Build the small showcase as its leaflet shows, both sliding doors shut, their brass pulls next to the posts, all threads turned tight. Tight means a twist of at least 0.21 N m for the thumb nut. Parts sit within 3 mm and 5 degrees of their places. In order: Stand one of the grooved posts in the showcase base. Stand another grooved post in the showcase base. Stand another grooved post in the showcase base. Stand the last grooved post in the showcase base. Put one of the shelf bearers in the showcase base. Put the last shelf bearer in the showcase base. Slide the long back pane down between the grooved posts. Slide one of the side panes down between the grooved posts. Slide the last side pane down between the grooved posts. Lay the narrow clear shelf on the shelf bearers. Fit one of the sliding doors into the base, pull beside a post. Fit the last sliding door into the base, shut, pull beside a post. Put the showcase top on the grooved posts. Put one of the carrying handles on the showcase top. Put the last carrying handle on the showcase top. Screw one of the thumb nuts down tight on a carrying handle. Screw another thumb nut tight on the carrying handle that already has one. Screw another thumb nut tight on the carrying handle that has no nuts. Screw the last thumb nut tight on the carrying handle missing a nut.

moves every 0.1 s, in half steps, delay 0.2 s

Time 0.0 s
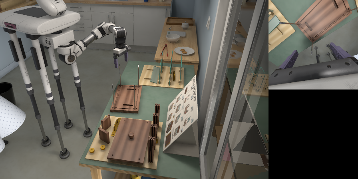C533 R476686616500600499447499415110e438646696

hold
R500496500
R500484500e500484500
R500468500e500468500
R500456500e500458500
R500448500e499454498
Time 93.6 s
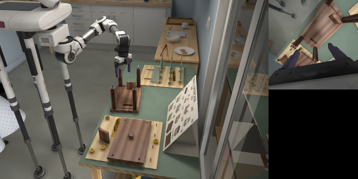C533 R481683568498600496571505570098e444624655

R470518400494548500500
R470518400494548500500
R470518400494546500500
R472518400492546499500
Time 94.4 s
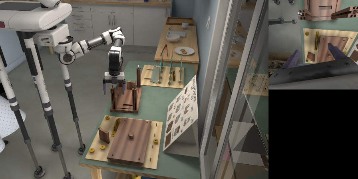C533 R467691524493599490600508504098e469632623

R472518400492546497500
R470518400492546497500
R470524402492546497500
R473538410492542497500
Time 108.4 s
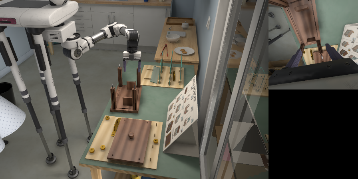C533 R496680577497598482599501490082e461638669

B511541500
B511542500
B511543500
B511544500
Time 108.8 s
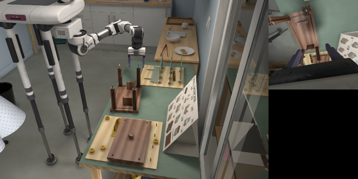C533 R504680593497598482599501489082e469638685

B511543500
B511542500
B511541500
B510540500
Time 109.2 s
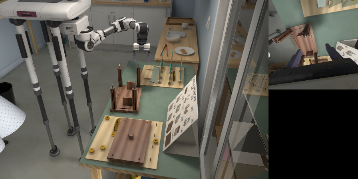C533 R513680611497598482599501489082e478638703

B509538499
B509535499
B508532500
B507529500
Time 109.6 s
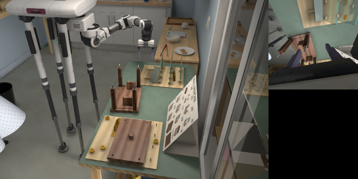C533 R521680627497598482599501489082e486638719

B507525500
B506522500
B505518500
B503514500
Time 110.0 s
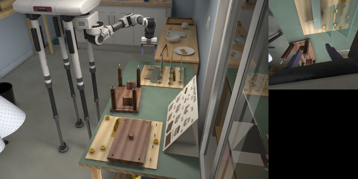C533 R526680639497598482599501489082e492638731

B502510500
hold
hold
hold
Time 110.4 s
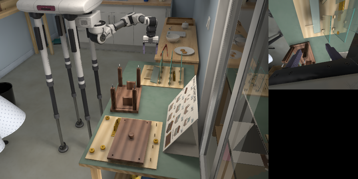C533 R529680645497598482599501489082e495638737

hold
hold
R514504505502500500460
R533508507502502500460
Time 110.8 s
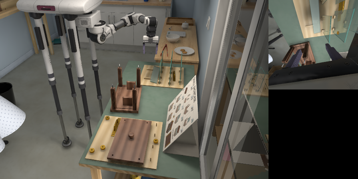C533 R529680645497598482599501489082e495638737

R555512512504502500460
R574518516506502498460
R588522519506504498469
R594522522508504497500
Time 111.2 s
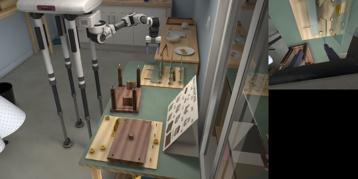C533 R536682646497599484599501488065e497638735

R596522522508504497500
R596522522508504497500
R596522522508502497500
R596522522508502497500
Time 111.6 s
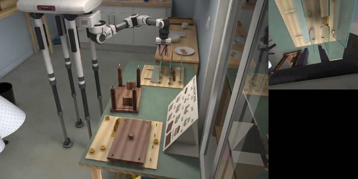C533 R556686651498599489599500485034e502640729

R596522522508504497500
R594522520508504497500
R582520517508504497500
R568516517506502496500
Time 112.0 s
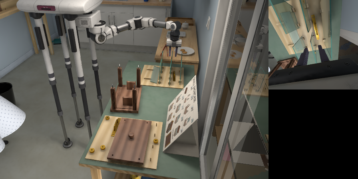C533 R577692656499600495599501483034e509641717

R549510512504502496500
R533506507
R518504503
hold
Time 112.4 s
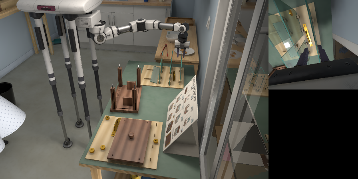C533 R592695660500600499598500481034e514643706

hold
hold
hold
hold
hold
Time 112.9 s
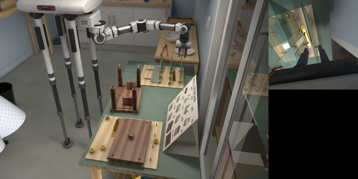C533 R594696660500600500598499481034e515643704

R500514500
R500530498
R498542500500500498500
R498546500
R500540502500500498500
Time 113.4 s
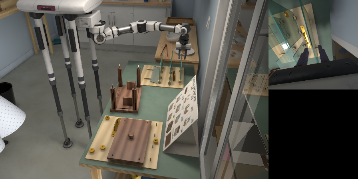C533 R594700660501600500598499481034e515645704

R500530500500500498500
R500514500
hold
R500500500
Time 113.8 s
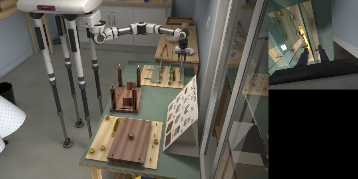C533 R594708660502600500598498480034e515649706

R500500500500500500466
hold
hold
hold
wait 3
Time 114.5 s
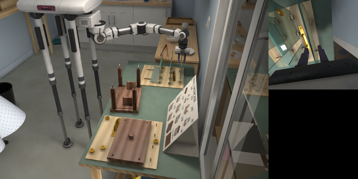C533 R594708660503600500598497480024e515649707

hold
hold
hold
R500484500
R500462500
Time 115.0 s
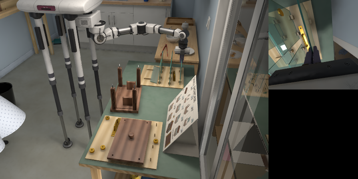C533 R594708660503600500598497481004e515649707

R500432500
R500410500
R500400500
R498396498
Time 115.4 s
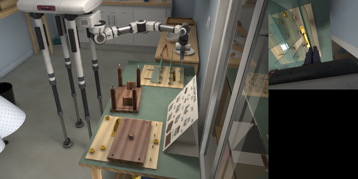C533 R594697660502600500598498481004e514645706

R491396491
R480398482
R461414467502498500500
R444434452
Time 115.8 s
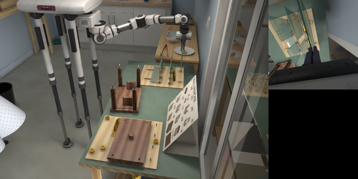C533 R593675659502600500598497481004e514634702

R431458439500498500500
R422476434
R420484432500498502500
R420486430
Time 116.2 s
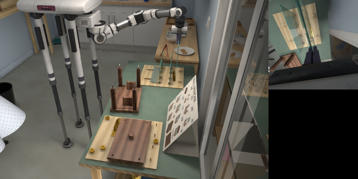C533 R580662648503600500598497482004e511626703

R420486430500498502500
R420486430502498502500
R420486430
R420486430500498500500
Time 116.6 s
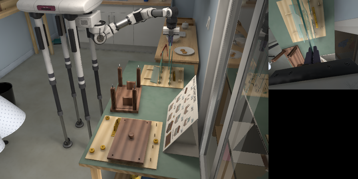C533 R563659633502600501599498484004e510622704

R420486430
R420486430500498502500
R420486430502498502500
R422486432
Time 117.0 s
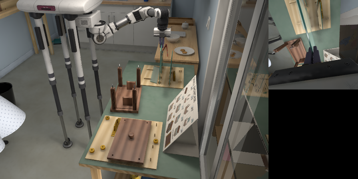C533 R545656617502600501599498485004e509619699

R422484432500498500500
R420484432
R420486430500498500500
R420486430
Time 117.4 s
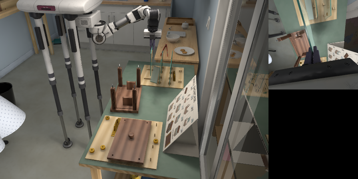C533 R528653602501600502599499487004e509614689

R424492434500498502500e499496438
R431502439500498502500e509520435
R448524454500498500500e512528451
R468542471e510524473
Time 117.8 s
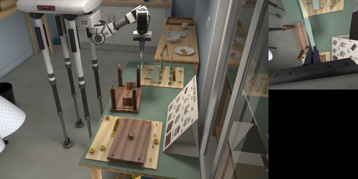C533 R510651587500600503599500489004e508611676

R485540487e509520489
R494530497
R500516500
hold
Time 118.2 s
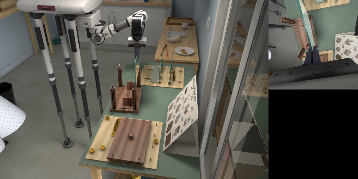C533 R504659581500600503599500489004e511616669

hold
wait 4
R498502500
R498506500
R500506500502500502500
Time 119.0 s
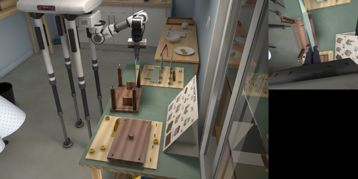C533 R504660581500600502599500489004e511618669

R500506500
R500506500
R500506500
R500506500
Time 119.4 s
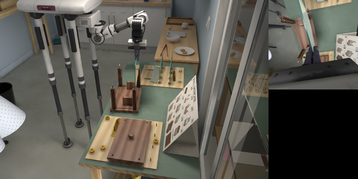C533 R504662581500600503599501489004e512618669

R500506500
hold
hold
hold
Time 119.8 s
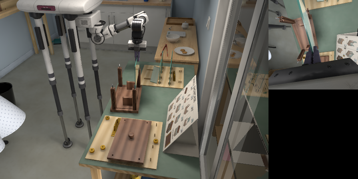C533 R504664582500600503599501489004e512619669

hold
R498500500
R498502500498500500500
hold
R498500502
R498502502500500498500
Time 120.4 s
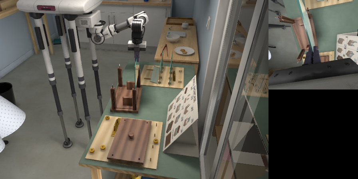C533 R504664581500600503599501489004e512619669

R500504500
R500504500
R500506500
R500506500
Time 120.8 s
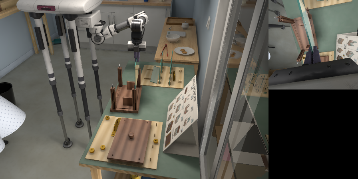C533 R503665582500600502599500489004e512619670

hold
hold
hold
R500516502
R500536502
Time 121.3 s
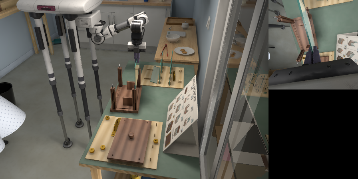C533 R503666582500600502599500489004e512620670

R500560502498500500500
R500578502
R500590502
R500590502498500502500
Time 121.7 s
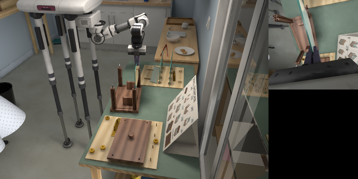C533 R504674582501600502599500489004e514623671

R500584502
R500574502
R500554502
R500534502
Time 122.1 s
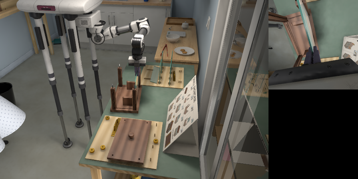C533 R503694583500600501599501489004e517633672

R500514502
R500502500
hold
hold
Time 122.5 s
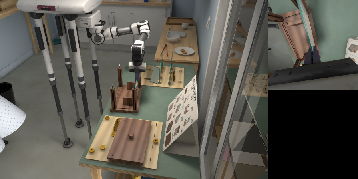C533 R503702583499600501599501489004e518637672

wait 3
R500500500498500500500
hold
R502500500
hold
R500502500
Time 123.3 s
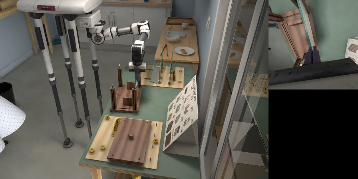C533 R503703583499600500599501489004e518637672

R500506500
R500508500
R500506500
R500506500
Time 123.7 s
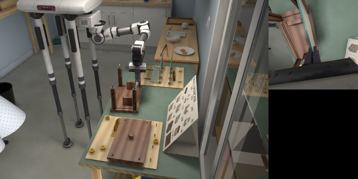C533 R504703583499600500599501489004e518637672

R498506500498500500500
R498506500
R498504502
R500502502
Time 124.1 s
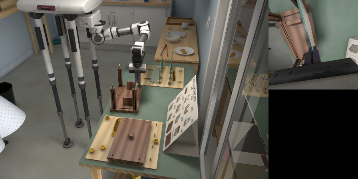C533 R503705583499600499599501489004e518638672

hold
R500502500498500500500
hold
hold
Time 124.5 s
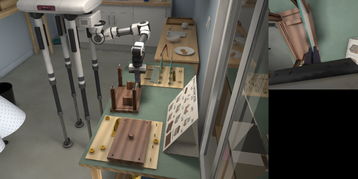C533 R503706583499600499599501489004e518638673

R500500500500500500500
hold
hold
hold
R500500500500500500514
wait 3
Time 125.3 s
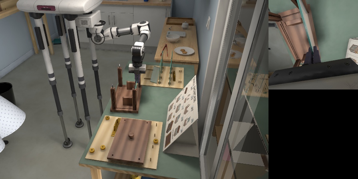C533 R503706583500600499599500489004e518638673

hold
hold
hold
hold
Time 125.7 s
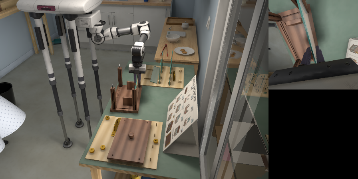C533 R503706583500600499599500489018e518638673

hold
R500484500
R500468500498500500500
R507448509
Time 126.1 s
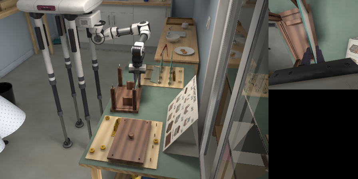C533 R503706583500600499599500489018e518638673

R518438523500500500516
R536456549500502500500
R554482572
R561492581500502500500
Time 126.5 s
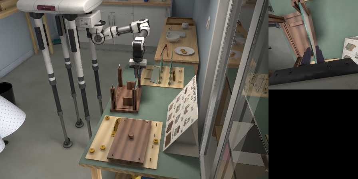C533 R504697584500600498599500489018e517634676

R561494583502504500500
R561494583502504500500
R561494583
R563496583500502500500
